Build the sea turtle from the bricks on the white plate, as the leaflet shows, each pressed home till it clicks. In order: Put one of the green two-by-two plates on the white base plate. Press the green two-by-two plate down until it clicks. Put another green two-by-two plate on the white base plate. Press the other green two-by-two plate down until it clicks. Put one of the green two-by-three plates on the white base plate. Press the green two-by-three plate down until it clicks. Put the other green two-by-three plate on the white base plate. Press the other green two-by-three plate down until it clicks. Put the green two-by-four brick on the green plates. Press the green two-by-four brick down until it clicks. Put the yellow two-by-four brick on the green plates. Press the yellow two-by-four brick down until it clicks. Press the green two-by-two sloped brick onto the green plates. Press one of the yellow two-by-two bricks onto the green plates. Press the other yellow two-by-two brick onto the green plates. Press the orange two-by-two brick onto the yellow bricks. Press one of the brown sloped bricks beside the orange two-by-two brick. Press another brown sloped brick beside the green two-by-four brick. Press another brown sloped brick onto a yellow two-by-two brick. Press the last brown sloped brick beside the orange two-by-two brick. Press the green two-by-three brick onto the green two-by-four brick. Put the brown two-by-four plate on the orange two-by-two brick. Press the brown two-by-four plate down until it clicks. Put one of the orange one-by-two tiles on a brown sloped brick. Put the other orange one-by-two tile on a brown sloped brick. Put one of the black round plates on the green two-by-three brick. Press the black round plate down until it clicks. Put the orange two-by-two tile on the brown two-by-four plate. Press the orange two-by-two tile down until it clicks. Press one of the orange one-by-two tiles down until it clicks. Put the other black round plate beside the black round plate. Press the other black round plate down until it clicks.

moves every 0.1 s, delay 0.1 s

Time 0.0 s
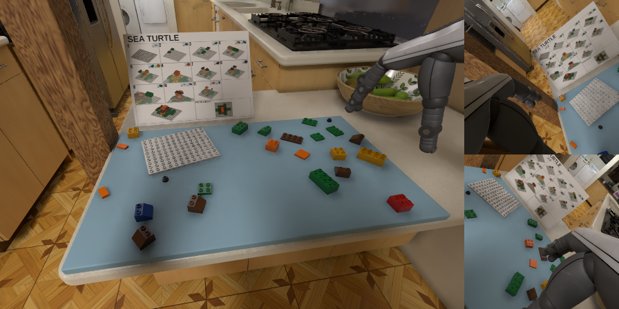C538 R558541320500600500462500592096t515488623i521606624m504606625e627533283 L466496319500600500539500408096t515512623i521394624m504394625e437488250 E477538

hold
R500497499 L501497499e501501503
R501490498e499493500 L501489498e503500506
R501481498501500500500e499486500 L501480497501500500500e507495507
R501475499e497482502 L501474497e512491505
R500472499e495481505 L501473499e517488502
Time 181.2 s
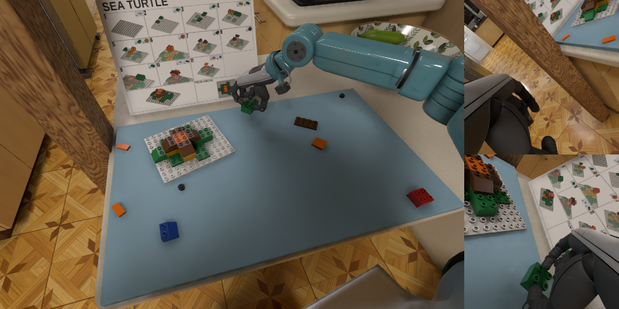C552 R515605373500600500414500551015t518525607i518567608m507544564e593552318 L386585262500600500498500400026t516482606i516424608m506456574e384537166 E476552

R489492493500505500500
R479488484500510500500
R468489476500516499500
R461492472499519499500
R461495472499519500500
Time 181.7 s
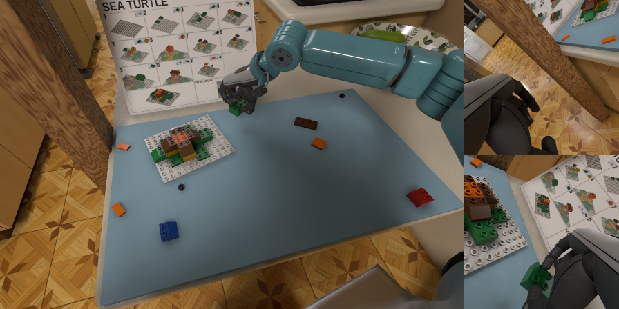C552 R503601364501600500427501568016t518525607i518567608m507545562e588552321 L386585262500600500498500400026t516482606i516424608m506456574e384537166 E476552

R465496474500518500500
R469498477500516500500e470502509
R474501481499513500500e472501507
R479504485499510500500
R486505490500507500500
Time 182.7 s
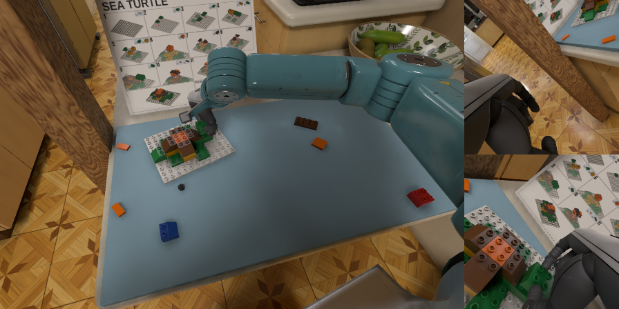C552 R486603352501600499450502586016t518525607i518567608m507545562e571555325 L386585262500600500498500400026t516482606i516424608m506456574e384537166 E476552

R500501500
R500501500499499500500
R500501500
R501501500500499500500
R501503500
R500504500
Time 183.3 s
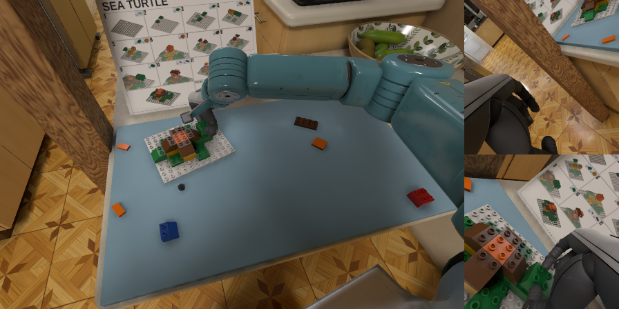C552 R486603352501600498448502586016t518525607i518567608m507545562e572555325 L386585262500600500498500400026t516482606i516424608m506456574e384537166 E476552

R499504500
R499504500
R500504499
R500504499
hold
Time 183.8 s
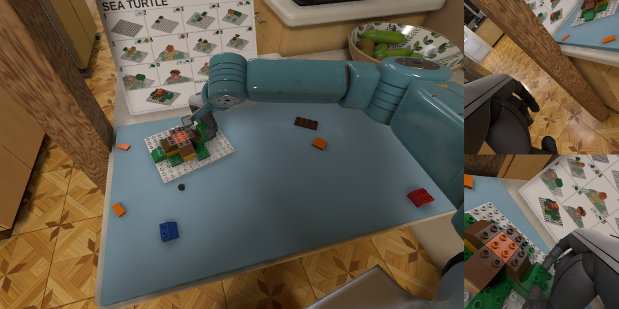C552 R486605352501600499448502586016t518525607i518567608m507545562e571556324 L386585262500600500498500400026t516482606i516424608m506456574e384537166 E476552

R501504499499500500500
hold
hold
R501506499t499510496i502488495m500500501
R501508499499500499500t500516493i503483492
R502510498t500517493i503482491
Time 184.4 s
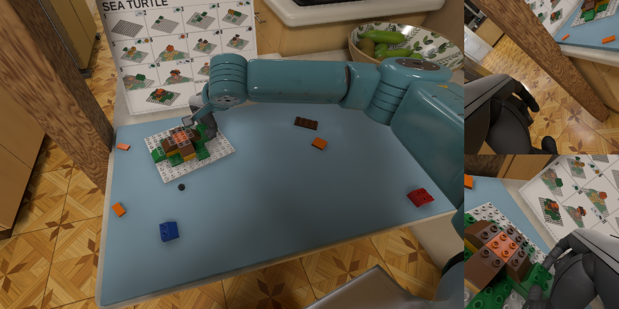C552 R486606352501600498448502586016t517525607i517567608m507545563e572556324 L386585262500600500498500400026t516482606i516424608m506456574e384537166 E476552

R502513498
R503514498
R503516497498500498500t502517493m500500499
R503516497
hold
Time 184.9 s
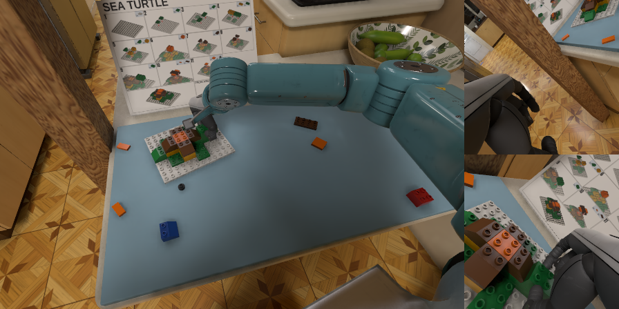C552 R486607352501600498448502586016t517525606i517568608m507545563e571557324 L386585262500600500498500400026t516482606i516424608m506456574e384537166 E476552

hold
hold
R501506499t501513496i503485494
R500501500499500499500t500504499i501495499
R500500500t500499500i500501500
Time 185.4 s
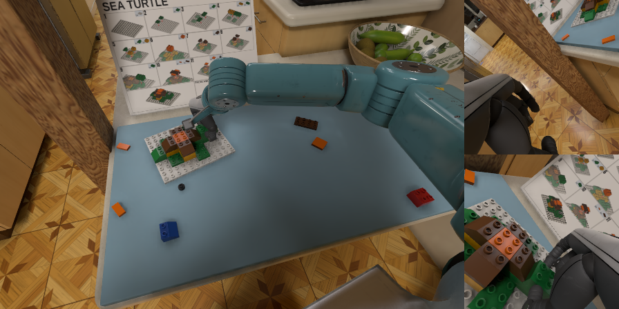C552 R486607352502600497448503586016t518525606i517567608m507545562e571557324 L386585262500600500498500400026t516482606i516424608m506456574e384537166 E476552

R500499499
R500490500t499497500i499502500
R503481501500501500500t499497500i499502500
R522481504500509500500t499494500i499507500m500500502e516488500
R542488507500517500500t499496500i499506500m500499506e531490496
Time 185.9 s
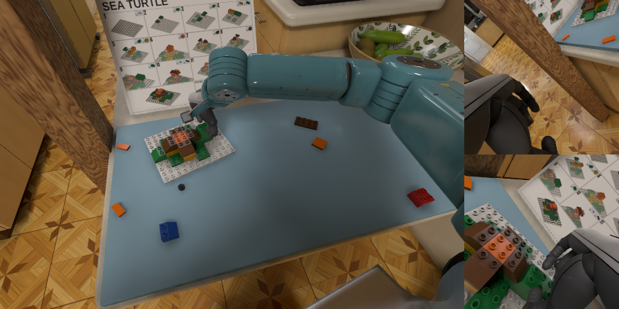C552 R487602352502600497450503586020t517522606i517570608m507545562e571555324 L386585262500600500498500400026t516482606i516424608m506456574e384537166 E476552

R554495509501521501500m500498507e538494491
R558499509501523501500m500499507e540497488
R560501509501524500500m499500506e538497486
R559502509500524499500e535497485
R558503510500524499500e533496484
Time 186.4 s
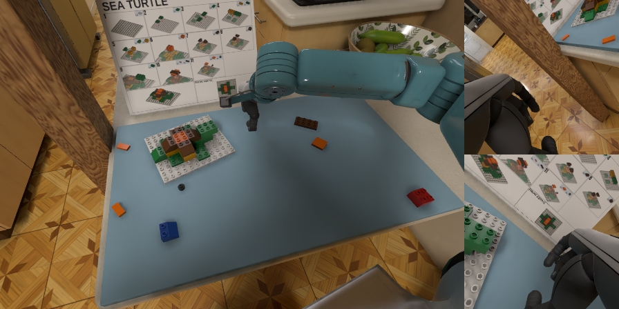C552 R517601356500600498488502599026t516519606i516576608m506543572e590552320 L386585262500600500498500400026t516482606i516424608m506456574e384537166 E476552

R557504509501523500500m500500501e531496483
R552506508501521500500e526496484
R545507507500518499500m500500501
R537507506500515499500
R529508505501512499500
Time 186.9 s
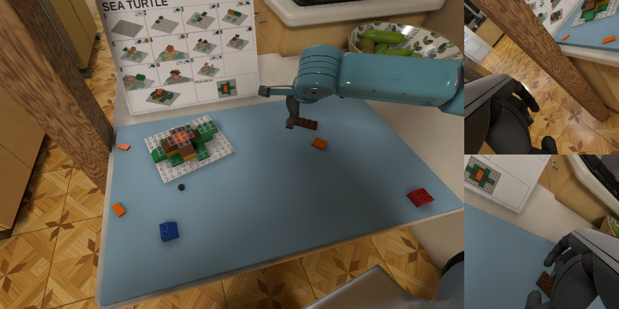C552 R544603361500600499526501597026t516519606i516576608m506543574e605550311 L386585262500600500498500400026t516482606i516424608m506456574e384537166 E476552

R519508504501508500500
R512508502500504500500
R505505501
hold
hold
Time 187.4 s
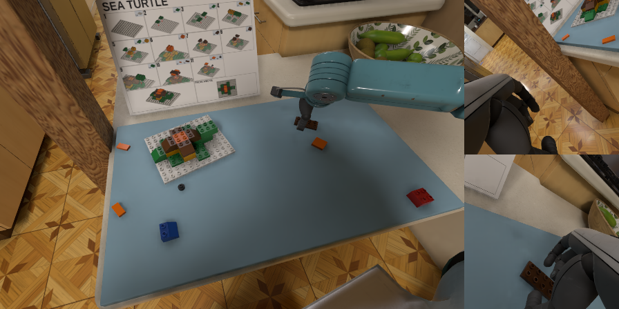C552 R551607362500600500536500593026t516519606i516576608m506543574e609550308 L386585262500600500498500400026t516482606i516424608m506456574e384537166 E476552

hold
R505503504500501500500
R511506508
R514512510
R513517509500500499500
R508517506
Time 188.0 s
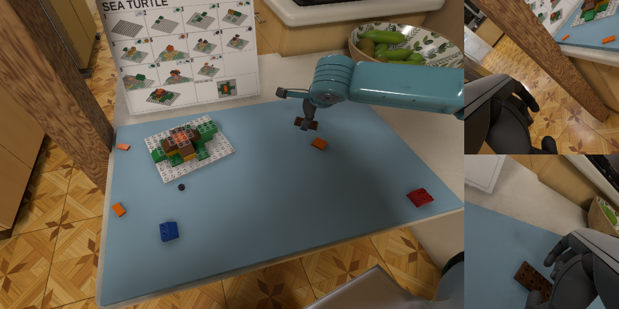C552 R556610365500600500537500593026t516519606i516576608m506543574e610551307 L386585262500600500498500400026t516482606i516424608m506456574e384537166 E476552

R502514502
R500510500
R500506500
R500503500
hold
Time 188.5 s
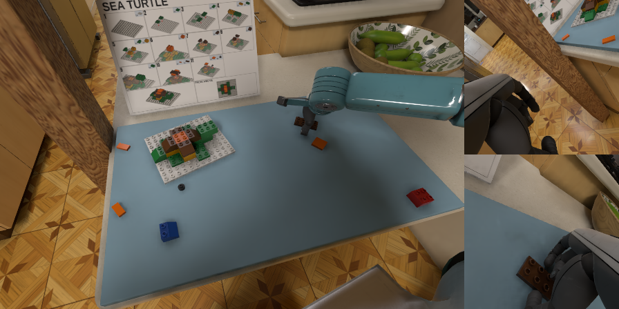C552 R557616366501600500536500593026t516519606i516575607m506543574e610553307 L386585262500600500498500400026t516482606i516424608m506456574e384537166 E476552

hold
hold
Rt501504500i501495500
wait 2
Rt500502500i500495500
hold
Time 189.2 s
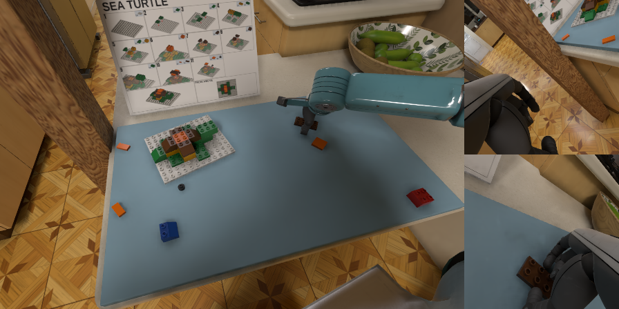C552 R557616366501600500537500593020t517522606i517571607m506543574e610553307 L386585262500600500498500400026t516482606i516424608m506456574e384537166 E476552

Rt499500500i500496500
Rt499496500i500496501
Ri500496501
Ri501496500
Ri501495500
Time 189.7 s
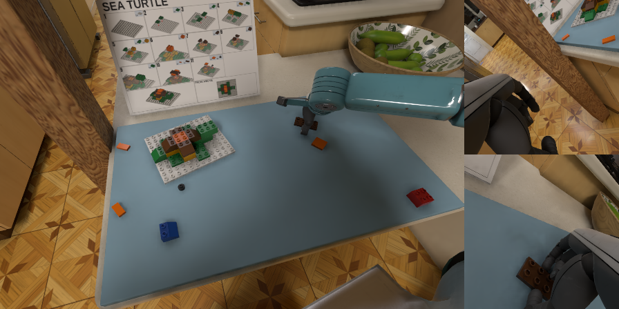C552 R557616366500600500537500593020t516520606i517567608m506543574e610553307 L386585262500600500498500400026t516482606i516424608m506456574e384537166 E476552

Ri500495500
Ri500495500
Ri500495500
Rt500502500i500499499
Rt501505499i501497498m500500497
Rt501507499i501495498
R500500500i501495498m500500497
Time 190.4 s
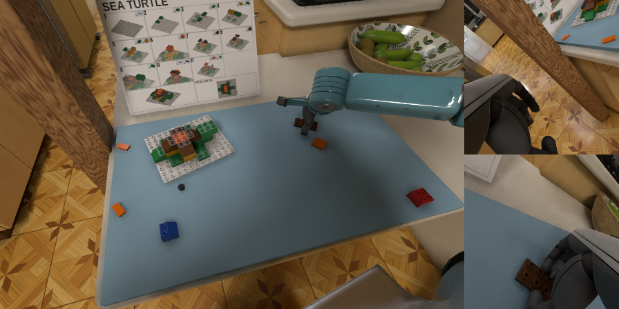C552 R557616366500600500536500593018t516520606i518563607m506543574e610553307 L386585262500600500498500400026t516482606i516424608m506456574e384537166 E476552

R501497500i501494497m500500497
R501493501t500503498m500500497
R500487501i501493497m501500497
R500484500m501500497
R500484500
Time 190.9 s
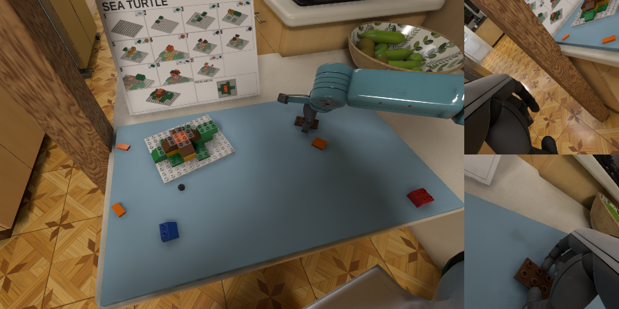C552 R557613366501600500536500593016t517523607i518565608m506543568e611552306 L386585262500600500498500400026t516482606i516424608m506456574e384537166 E476552

R500489500m500500497
R500495500
hold
Rm500501498
hold
R495496499500499500500
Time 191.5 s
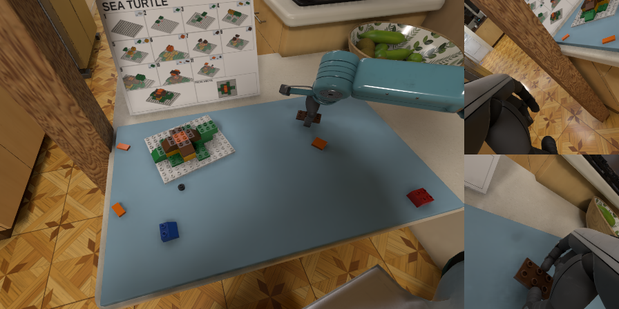C552 R557608366501600500536500593017t517523607i518565608m507544564e611550306 L386585262500600500498500400026t516482606i516424608m506456574e384537166 E476552

R488489497500496501500
R475485494500492501500e493495508
R460484490499488501500
R448486487499485501500
R443489485498483502500
